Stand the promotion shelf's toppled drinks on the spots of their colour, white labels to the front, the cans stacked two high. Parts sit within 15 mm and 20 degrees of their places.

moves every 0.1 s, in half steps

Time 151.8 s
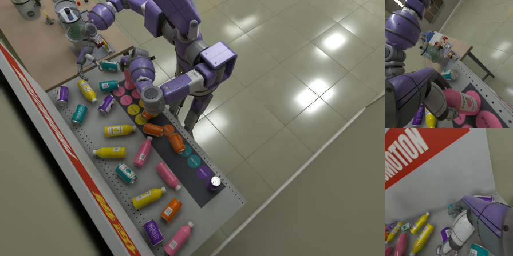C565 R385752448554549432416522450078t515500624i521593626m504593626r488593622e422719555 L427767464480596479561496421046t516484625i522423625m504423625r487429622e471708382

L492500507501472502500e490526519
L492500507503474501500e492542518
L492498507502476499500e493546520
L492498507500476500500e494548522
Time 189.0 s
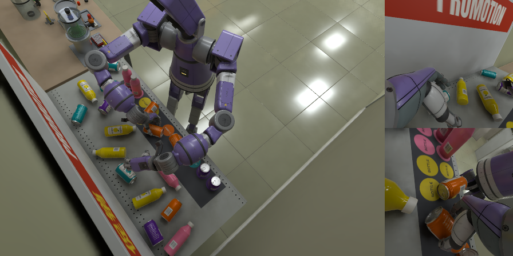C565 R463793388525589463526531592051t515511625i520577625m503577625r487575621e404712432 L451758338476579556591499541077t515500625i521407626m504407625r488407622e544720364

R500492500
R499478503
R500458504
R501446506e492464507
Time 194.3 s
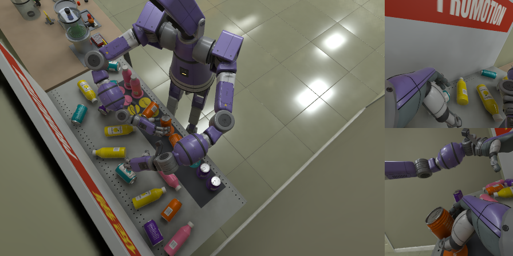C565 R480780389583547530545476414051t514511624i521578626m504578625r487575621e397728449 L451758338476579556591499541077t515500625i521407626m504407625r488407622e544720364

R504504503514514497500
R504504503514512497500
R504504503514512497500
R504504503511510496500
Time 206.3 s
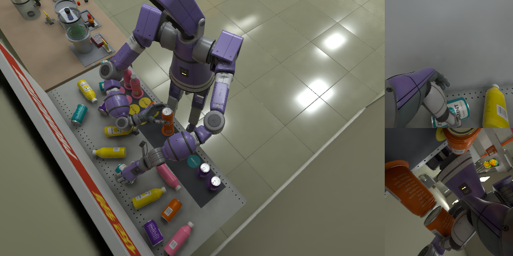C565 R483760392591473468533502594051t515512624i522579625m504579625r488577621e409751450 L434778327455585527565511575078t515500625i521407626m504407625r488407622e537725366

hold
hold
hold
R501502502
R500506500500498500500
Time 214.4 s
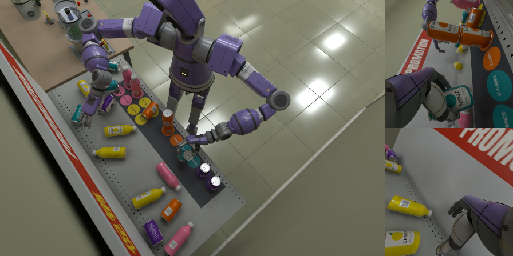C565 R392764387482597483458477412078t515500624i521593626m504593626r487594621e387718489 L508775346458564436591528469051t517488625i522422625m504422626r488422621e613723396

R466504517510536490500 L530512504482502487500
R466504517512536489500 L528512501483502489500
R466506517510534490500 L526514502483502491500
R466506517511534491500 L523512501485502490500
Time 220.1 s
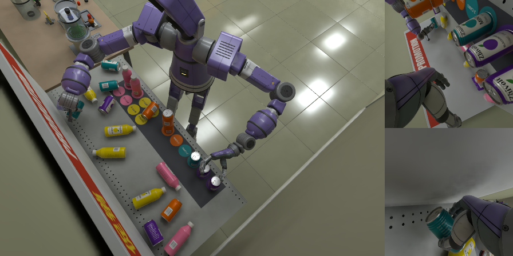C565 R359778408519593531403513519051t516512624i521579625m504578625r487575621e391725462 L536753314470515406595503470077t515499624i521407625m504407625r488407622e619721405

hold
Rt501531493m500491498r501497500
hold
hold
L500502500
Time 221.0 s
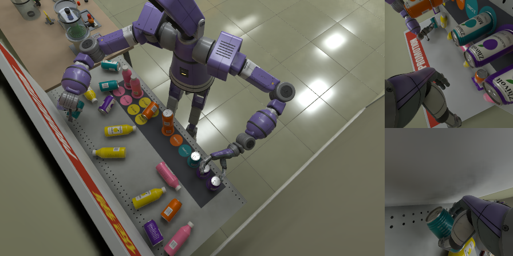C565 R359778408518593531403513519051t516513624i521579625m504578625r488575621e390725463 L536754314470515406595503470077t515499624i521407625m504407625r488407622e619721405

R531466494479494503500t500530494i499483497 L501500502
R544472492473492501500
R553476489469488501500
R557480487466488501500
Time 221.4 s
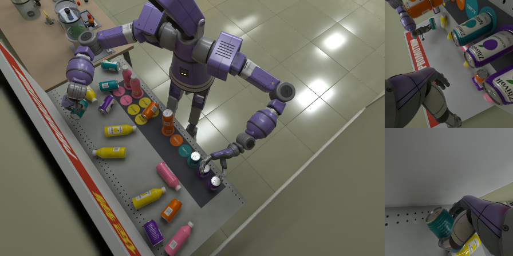C565 R368771405514598512401513509051t516513624i521579625m504578625r488575621e388723473 L536754314470515406595503470077t515499624i521407625m504407625r488407622e619721405

R558484486465486499500
R557486484465486499500
R557488484466484496500
R556490485468484495500
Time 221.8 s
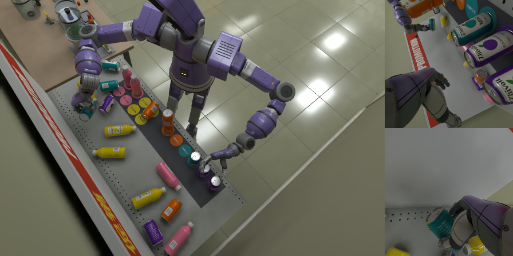C565 R379769401514599490401514497051t515513624i521579625m504578625r488575621e387722483 L536754314470515406595503470077t515499624i521407625m504407625r488407622e619721405

R557494484468484495500
R557494482468482495500
R556496480467482493500
R557498482468482492500
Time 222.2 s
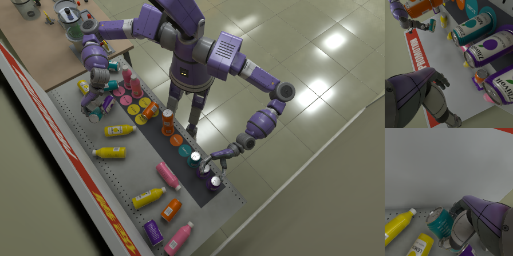C565 R392767396520593469403514480051t515512624i521579625m504578625r488575621e388721491 L536754314470515406595503470077t515499624i521407625m504407625r488407622e619721405

R557498482468480492500
R556498480468478492500
R557498480470478491500e503496517
R556500478473478492500e501500511
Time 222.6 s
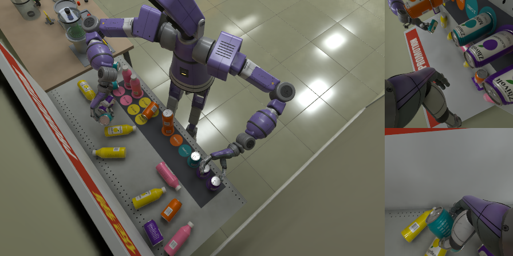C565 R407767390532580450409511460051t515512624i521579625m504578625r488575621e388721496 L536754314470515406595503470077t515499624i521407625m504407625r488407622e619721405

R556502478472476491500e502506508
R557504480472476491500e505514504
R556502478475476491500e503518498
R558500477475474491500
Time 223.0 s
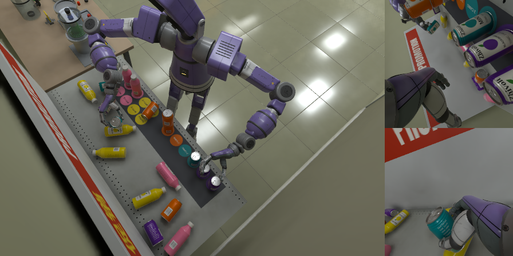C565 R420766385546567442419506442051t515512624i521579625m504578625r488575621e389723496 L536753314470515406595503470077t515499624i521407625m504407625r488407622e619721405

R560508476476472490500
R557506475478472489500 L500500500
R562504475478472489500
R562504475478470489500
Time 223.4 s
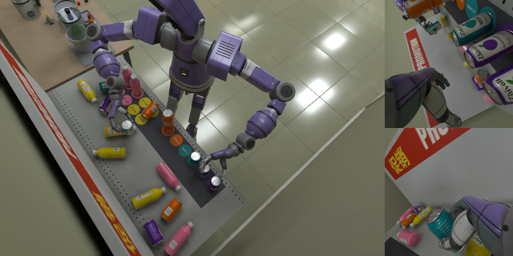C565 R434767379564552443433500425051t514512624i521579625m504578625r488575621e391731493 L536754314470515406595503470077t515499624i521407625m504407625r488407622e619722405

R562506472481470490500
R564506471481468490500
R565506473483468491500
R565508473486468492500
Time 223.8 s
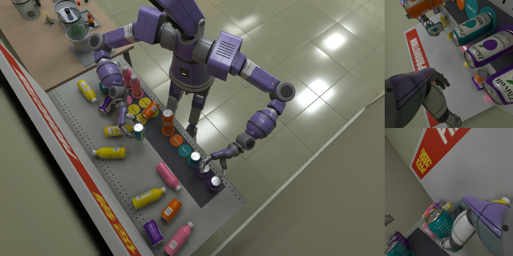C565 R448768373579540454453493412051t514512624i521579625m504578625r488575621e393739484 L536754314470515406595503470077t515499624i521407625m504407625r488407622e619722405

R567508472488466491500
R568508474489466492500
R566508475492466493500
R564510476493468495500
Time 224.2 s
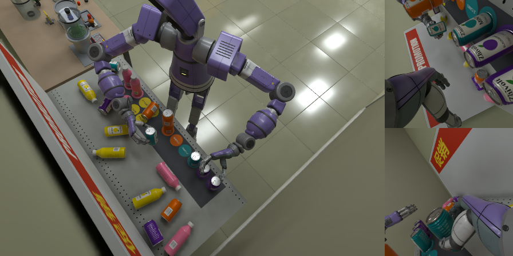C565 R464770368591532473476487404051t514512624i521579625m504578625r488575621e394739468 L536754314470515406595503470077t515499624i521407625m504407625r488407622e619722405

R563508477496468497500e520496425
R563510478496470497500e524496425
R560510480499472498500e527492425
R556510480500472500500
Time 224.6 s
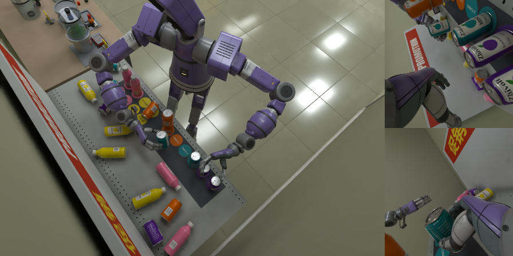C565 R478773364596529494499485401051t514512624i521579625m504578625r488575621e399738451 L536754314470515406595503470077t515499624i521407625m504407625r488407622e619722405

R553508484500472500500
R551510485503474501500
R550512486504478503500t503531494
R548510487504478503500
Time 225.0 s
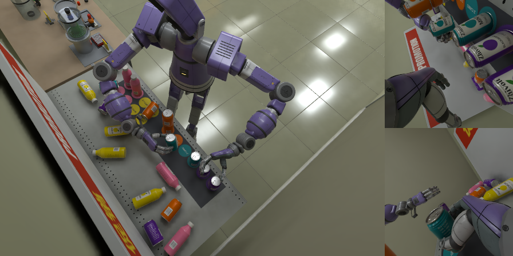C565 R489775361595529514519486403051t514512624i521579625m504578625r488575621e407736437 L536754314470515406595503470077t515499624i521407625m504407625r488407622e619722405

R544510489504480503500
R541510491505482504500
R536512494505482504500
R533510493505484504500
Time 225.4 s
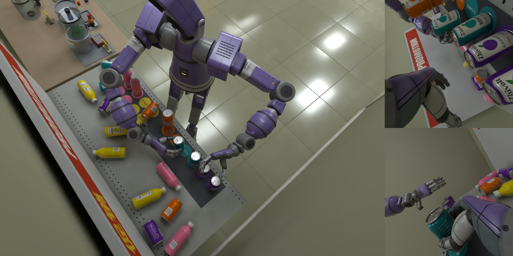C565 R498778359591531529534490406051t514512624i521579625m504578625r488575621e416735426 L536754314470515406595503470077t515499624i521407625m504407625r488407622e619722405

R532512496505486504500
R529514498505488504500
R524512498504490507500
R522514499504490507500
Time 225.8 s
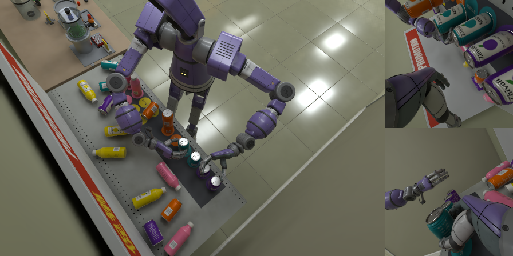C565 R504781359586533539543495410051t514512624i521579625m504578625r488575621e424734420 L536754314470515406595503470077t515499624i521407625m504407625r488407622e619722405

R516516500504492503500
R511522499504496503500
R504520500501498502500
R503518501
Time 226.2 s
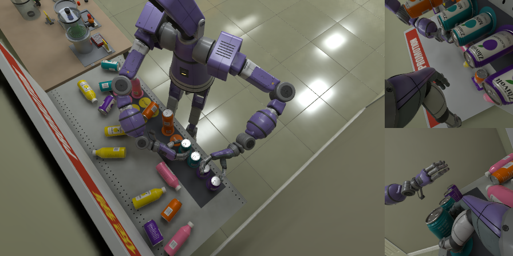C565 R507785359584534543547498412051t514512624i521579625m504578625r488575621e429736418 L536754314470515406595503470077t515499624i521407625m504407625r488407622e619722405

R500514500
R500510500
hold
hold
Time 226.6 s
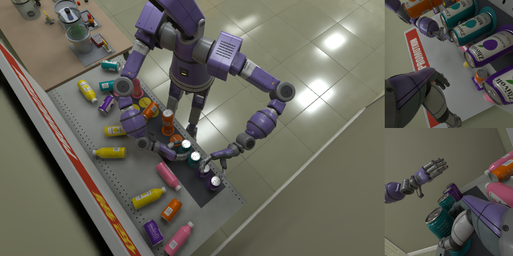C565 R507787359584534543547497412051t515512625i521579625m504578625r488575621e431737418 L536754314470515406595503470077t515499624i521407625m504407625r488407622e619722405

hold
R499502498t501516498i500492499m500495499r500498500 L507502505
R499502498500498500500t499500500i500499500m500499500r500500501 L517504509500502500500
Rt500499500i500501500m500501500r500501500 L524506510502506499500
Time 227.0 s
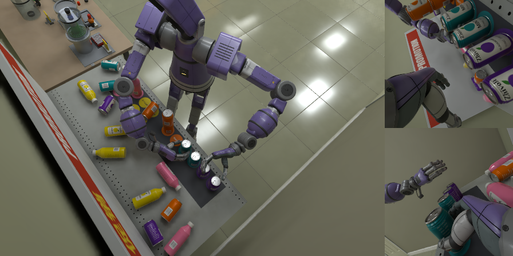C565 R507788359583534544548497412054t515510625i521580625m504579626r488575622e431738418 L538754316469516406595503469077t515499624i521407625m504407625r488407622e620721406

Rt500499500i500502500m500502500r500502500 L531506510501506497500
Rt500499500i500503500m500503500r500503499 L543506515503506496500
Rt500499500i500503500m500503500r500503500 L558506518505506493500
R494492497t499494500i500508500m500508500r500511500 L574508518506506490500e518500545
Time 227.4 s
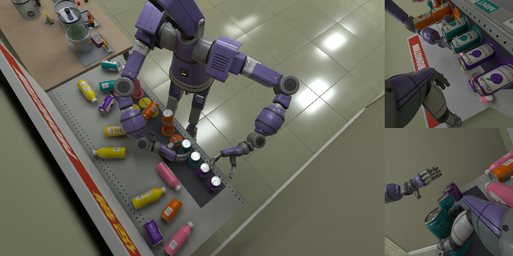C565 R506788359583534544548497412059t516509625i521583625m504582626r488578621e431738418 L549756319465519408593499464077t515499624i521407625m504407625r488407622e623716411

R484482493500502500500t499498500i500504500m500504500r500508500 L587506516506504490500e518514552
R473468488498504501500t500494500i500507500m500508500r500511500 L598506512505500488500e511520556
R463458484497506499500t500495500i500506500m500507500r500508500 L604506511502496487500e509522557
R454454487491516496500 L605506508500492488500e503530551
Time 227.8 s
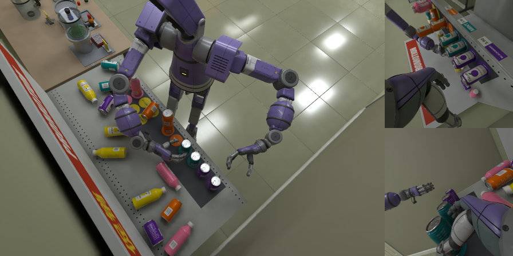C565 R500780356585534540544496410074t515502625i521592625m504592626r488592622e427733419 L571758321467525409593492464077t515499624i521407625m504407625r488407622e626720423

R447456495484524495500r500503500 L601508505499488489500e499534548
R442452498480530497500 L596504504493484492500e498532545
R443456500483532498500 L588506501490482494500
R445460501484532500500 L573506500487482498500
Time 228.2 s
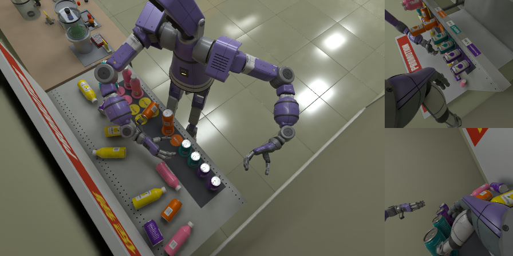C565 R488771355592537514522482404077t515501625i521593625m504593626r488593622e410731430 L592759322479521404596486476077t515499624i521407625m504407625r488407622e626727432

R444460499485532502500 L561506498488482500500
R443458500488532502500 L545504498488484500500
R439458502489532504500 L531502499491488500500
R440458504489532509500 L516500500496494500500
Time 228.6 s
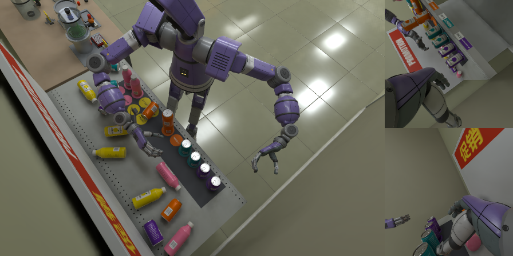C565 R475762354591540488499473404077t515501625i521593625m504593626r488593622e400730444 L601759321489514402598485487077t515499624i521407625m504407625r488407622e625732436

R439456502490534510500
R436452501491534509500
R435452502494534510500
R436452501496532514500
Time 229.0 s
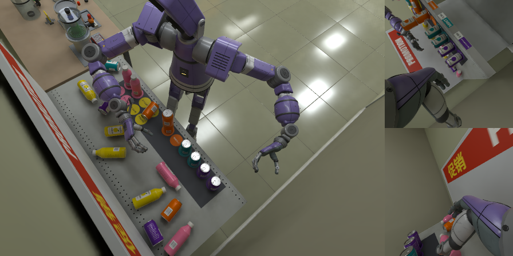C565 R460751354580547463477467409077t515501625i521593625m504593626r488593622e393728457 L601759321489513401598485487077t515499624i521407625m504407625r488407622e625732436

R435450502497532515500
R435448502500530516500
R432446501504530519500
R434446500506530519500
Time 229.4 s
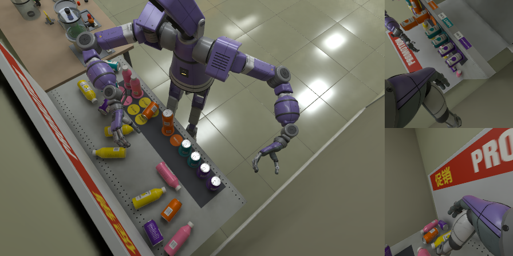C565 R445740354563557446461464416077t515501625i521593625m504593626r488593622e389718465 L601759321490513401598485487077t515499624i521407625m504407625r488407622e625732436

R434446500509528520500e488424516
R438448500512524521500e493422513
R445454501512520521500e499434510
R454458500512516518500
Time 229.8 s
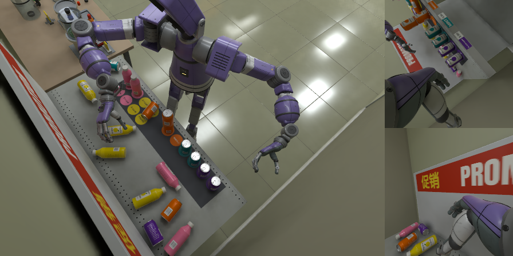C565 R433731354545568442452463420077t515501625i521593625m504593626r488593622e387703468 L601759321489513401598485487077t515499624i521407625m504407625r488407622e625732436

R462468501512512514500
R470472500511508512500
R479480500509506509500
R488488500506504506500
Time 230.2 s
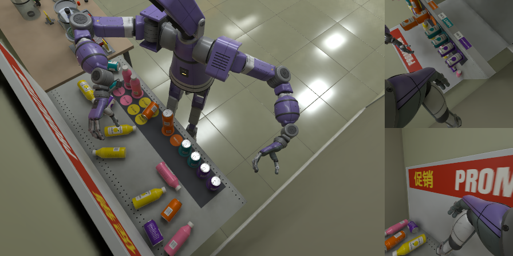C565 R425725354534577446450466421077t515501625i521593625m504593626r488593622e388695468 L601759321490513401598485487077t515499624i521407625m504407625r488407622e625732436

hold
hold
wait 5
B500501498
B500502491
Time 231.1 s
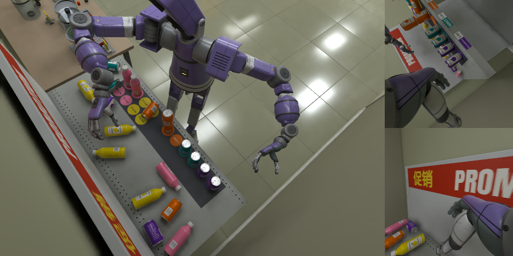C565 R425725355534577446449466421077t515501625i521593625m504593626r488593622e388694468 L601759321489513401598485487077t515499624i521407625m504407625r488407622e625732436

B500505480
B500508470
L501500497 B500511460
B500513452
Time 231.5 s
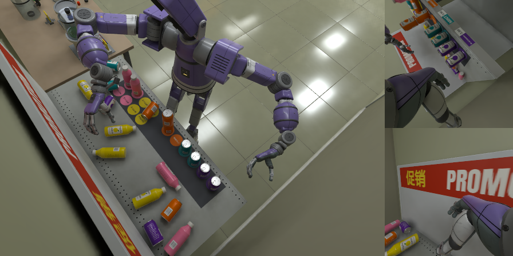C565 R418725361529577443443466425077t515501625i521593625m504593626r488593622e392694477 L591759312481513403597484479077t515499624i521407625m504407625r488407622e625732425

L502500499 B501515444
B501517437
B501519430
B501520428
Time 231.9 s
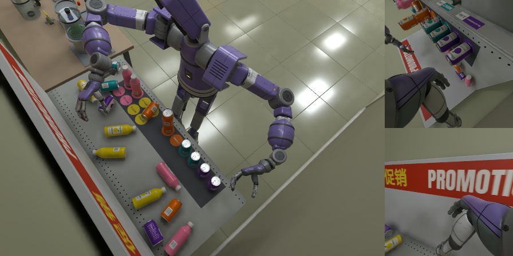C565 R408725374519577439431466436077t515501625i521593625m504593626r488593622e403694495 L571759298465513407592484464077t515499624i521407625m504407625r488407622e622732400

B501521424
B501521421
B501521420
B502521420
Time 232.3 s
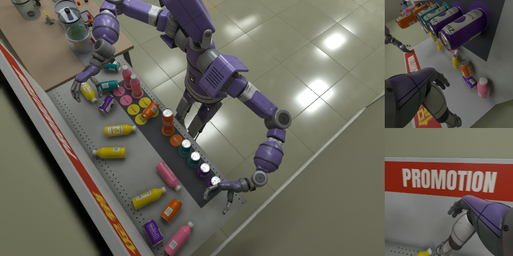C565 R397725398502577436417466456077t515501625i521593625m504593626r488593622e421694515 L534759282442513420579485441077t515499624i521407625m504407625r488407622e611732370

B502521424
B501520426
B500518433
B501516439
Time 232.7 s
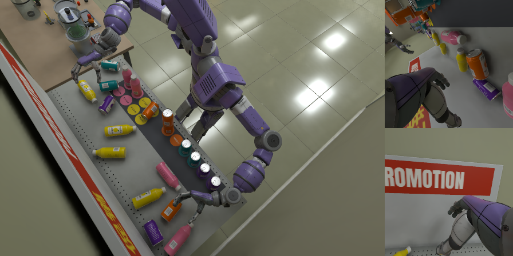C565 R392725419488577437409466475077t515501625i521593625m504593626r488593622e442694528 L500759276426514434564485425077t515499624i521407625m504407625r488407622e595732346

B501515445
B500512454
B500510463
B500507473
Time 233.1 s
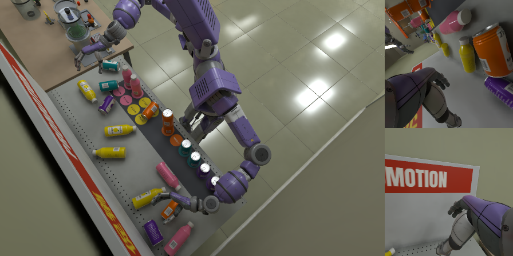C565 R392725433480577439407466488077t515501625i521593625m504593626r488593622e457694535 L479759276418514445553485417077t515499624i521407625m504407625r488407622e582732331

B500505482
hold
hold
hold
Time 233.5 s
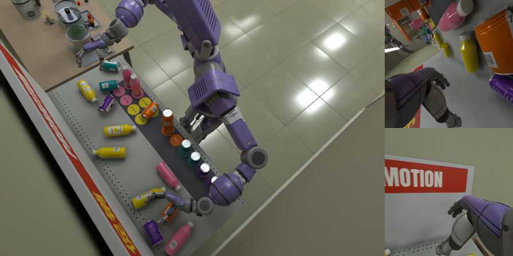C565 R392725438477577440406466492077t515501625i521593625m504593626r488593622e460694536 L473759277415514448550485415077t515499624i521407625m504407625r488407622e579732329

hold
hold
hold
L509496491502502495500i500501500m500501500
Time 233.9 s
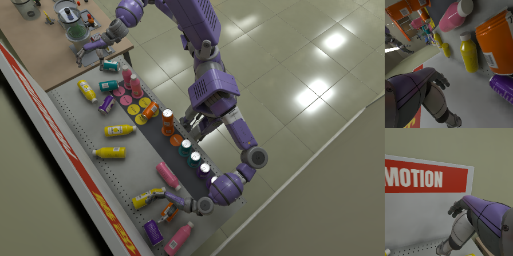C565 R392725438477577440406466492077t515501625i521593625m504593626r488593622e460694536 L473759277415514449549484414077t515499624i521407625m504407625r488407622e579732329

L516490480505504488500
L526486469508502482500
L537486459512498477500e494468485
L545488454513492474500e495482491
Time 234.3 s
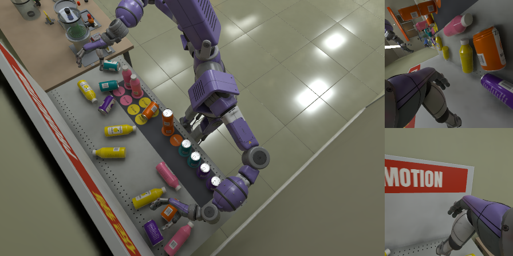C565 R392725438477577440406466492077t515501625i521593625m504593626r488593622e460694536 L480757269419530450547483413076t515499624i521408625m504408625r488407622e578725325

L551492451512486473500e496488493
L548500455510480474500e501490497
L545510457510476476500e499500498
L540526461509474479500e500512504
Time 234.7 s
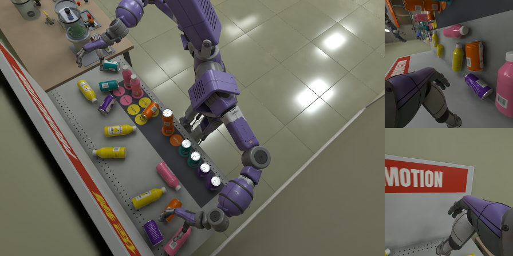C565 R392725438477577440406466492077t515501625i521593625m504593626r488593622e460694536 L491759259434549442556480420076t515499624i521408625m504408625r488407622e577723325

L534534467506472483500e505514509
L527546474504472486500e504516507
L518556479503474489500e501516506
L514562483502480492500e500510504
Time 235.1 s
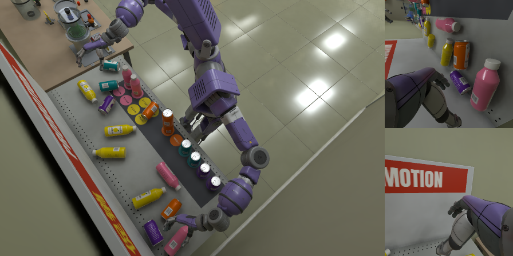C565 R392725438477577440406466492077t515501625i521593625m504593626r488593622e460694536 L497770253452556433569476432076t515499624i521408625m504408625r488407622e578727326

L509558488503486496500
L507546492500492500500
L507538496
L502520499
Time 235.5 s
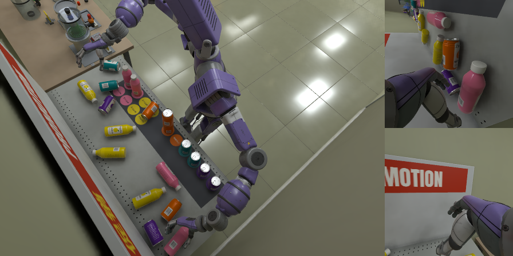C565 R392725438477577440406466492077t515501625i521593625m504593626r488593622e460694536 L499779251456557430572476435076t515499624i521408625m504408625r488407622e577730326

hold
L500500500502500499500
hold
L500502500
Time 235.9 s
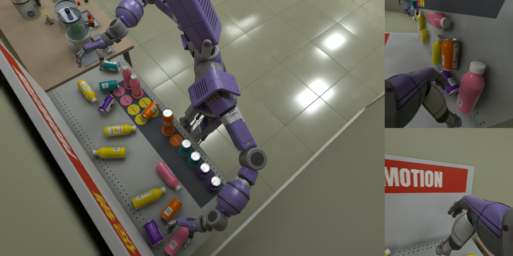C565 R392725438477577440406466492077t515501625i521593625m504593626r488593622e460694536 L499780251456557431572476435076t515499624i521408625m504408625r488407622e576730326

L502512499
L503524498
L504536495
L506542494t500496500i500503500m500503500r500503500
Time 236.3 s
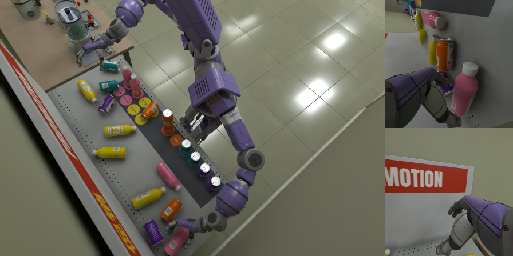C565 R392725438477577440406466492077t515501625i521593625m504593626r488593622e460694536 L499786250456557431572476435076t515499624i521408625m504408625r488407622e575732326

L506542494t500491500i500509500m500508500r500508500
L505538497t500487500i500512500m500512500r500512500
L503528498t500488500i500512500m500512500r500512500
L503518498t500489500i500512500m500512500r500512500
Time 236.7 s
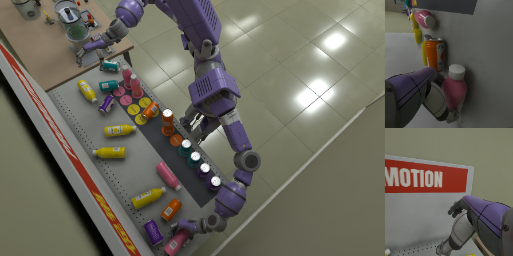C565 R392725438477577440406466492077t515501625i521593625m504593626r488593622e460694536 L500793250456557431572476435051t515486624i521420625m504421625r488420622e572736326

L503512498t500490500i500498500m500511500r500511500
L502510499t501492499i500504499m500500499r500503500
Lt503480497i500509499m501501499
Lt505471494i500516498m501505498
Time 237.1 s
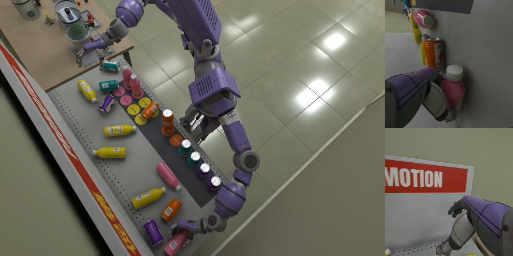C565 R392725438477577440406466492077t515501625i521593625m504593626r488593622e460694536 L500793249456557430572476435048t512484624i521421625m504421625r488426622e571737326

L502506499t506473494m501508498
Lt506471493i500518497m501511498r500503500
hold
Lt507472493
Lt507471493m500510498
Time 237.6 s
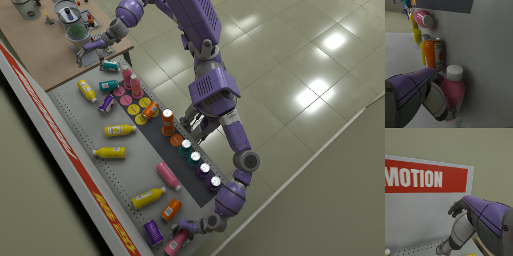C565 R392725438477577440406466492077t515501625i521593625m504593626r488593622e460694536 L500793249456557430572476435047t513484624i521422625m504423625r488428622e571737326

L503504501
L503496501
L500482500
L497462502
